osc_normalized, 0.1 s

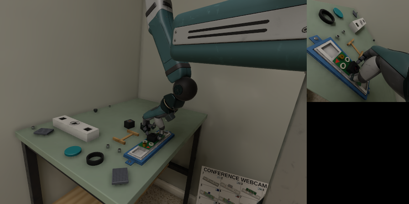R 347 61 847, 8 -17 -98, 91 42 0, 26, tips 15 19 124, 15 75 125, 6 44 73. Base. Camera -107 387 1133, 79 -55 -26, -55 -83 8

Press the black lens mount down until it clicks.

[-0.003, 0.008, 0.032, 0.002, 0.001, 0.016, 0.46, 0.000, 0.000, 0.000, 0.000, 0.000, 0.000, 0.000, 0.000, 0.000, 0.000, 0.000, 0.000]
